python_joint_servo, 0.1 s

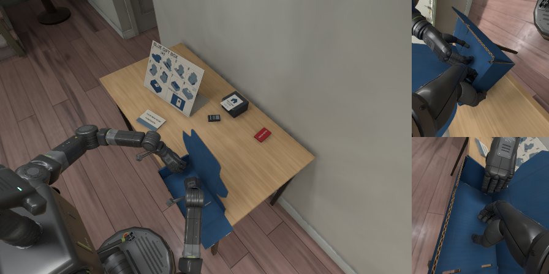R joints 48 22 -52 92 56 -67 -17, 495 -16 18, 6 -1 -100, 41 91 1, 40, tips 15 19 124, 21 74 125, 4 74 125, -12 75 122, -28 77 109. L joints 56 40 -61 97 68 -62 -58, 520 135 34, 44 14 -89, 7 98 19, 15, tips 16 -36 122, 21 -67 125, 4 -65 125, -13 -62 122, -28 -63 109. Torso joints 264. Base. Camera 310 -396 1091, 33 45 -83, 79 -61 -1
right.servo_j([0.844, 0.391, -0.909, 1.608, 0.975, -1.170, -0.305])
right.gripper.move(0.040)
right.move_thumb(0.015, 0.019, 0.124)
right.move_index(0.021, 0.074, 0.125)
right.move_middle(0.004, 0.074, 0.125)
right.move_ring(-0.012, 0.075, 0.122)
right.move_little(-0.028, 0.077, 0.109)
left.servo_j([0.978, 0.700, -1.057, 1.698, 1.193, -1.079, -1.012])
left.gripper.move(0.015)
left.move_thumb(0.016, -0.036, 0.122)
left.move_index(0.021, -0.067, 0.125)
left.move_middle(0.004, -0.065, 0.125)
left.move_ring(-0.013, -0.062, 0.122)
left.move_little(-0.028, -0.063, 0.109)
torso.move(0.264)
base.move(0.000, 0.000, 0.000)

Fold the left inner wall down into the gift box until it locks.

right.servo_j([0.820, 0.395, -0.911, 1.595, 0.973, -1.136, -0.326])
right.gripper.move(0.025)
right.move_thumb(0.014, 0.024, 0.124)
right.move_middle(0.004, 0.075, 0.125)
right.move_little(-0.027, 0.076, 0.109)
left.servo_j([0.981, 0.700, -1.055, 1.697, 1.194, -1.081, -1.011])
left.gripper.move(0.018)
left.move_thumb(0.016, -0.034, 0.122)
left.move_index(0.022, -0.069, 0.125)
left.move_middle(0.004, -0.067, 0.125)
left.move_ring(-0.013, -0.063, 0.122)
left.move_little(-0.028, -0.065, 0.109)
